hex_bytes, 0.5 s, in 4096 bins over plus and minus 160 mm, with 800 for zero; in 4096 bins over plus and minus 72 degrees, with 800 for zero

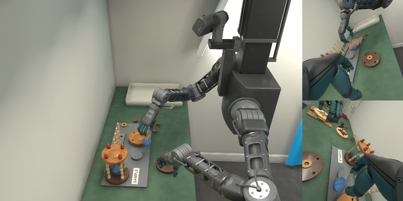R -34 1019 1204, -14 98 10, -60 0 -80, 41, tips 15 17 124, 22 71 125, 4 77 125, -13 73 121. L 73 1008 915, 0 100 1, 53 1 -85, 66, tips 15 -7 124, 21 -87 126, 4 -88 125, -12 -88 122. Base. Camera 1184, -1 56 83, 100 1 0

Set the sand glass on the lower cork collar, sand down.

DA58837628127F9844B948008008008008008008008008008008008008008008008008008004F0800800800800800800800800800800800800800800800
